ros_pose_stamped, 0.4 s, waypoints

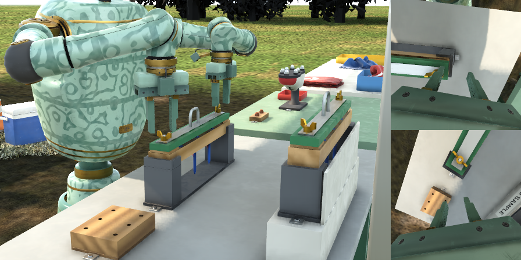R 530 -279 217, 0 1 -100, 56 83 1, 38. L 388 180 186, 1 -1 -100, -7 100 -1, 54. Base. Camera 1234 -1133 486, -57 79 -24, 81 58 0
right_pose: {position: {x: 0.5299, y: -0.2787, z: 0.2166}, orientation: {x: -0.294, y: -0.956, z: -0.004, w: 0.004}}
right_gripper: {position: 0.0381}
left_pose: {position: {x: 0.3878, y: 0.1795, z: 0.1857}, orientation: {x: -0.033, y: 0.999, z: -0.004, w: 0.003}}
left_gripper: {position: 0.0541}
base: {forward: 0.0000, left: 0.0000, turn_left: 0.000}

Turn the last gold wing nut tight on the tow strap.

right_pose: {position: {x: 0.5302, y: -0.2785, z: 0.2163}, orientation: {x: -0.292, y: -0.956, z: -0.003, w: 0.003}}
left_pose: {position: {x: 0.4260, y: 0.1584, z: 0.1849}, orientation: {x: -0.064, y: 0.998, z: -0.002, w: 0.001}}
left_gripper: {position: 0.0538}
base: {forward: 0.0000, left: -0.0001, turn_left: 0.000}
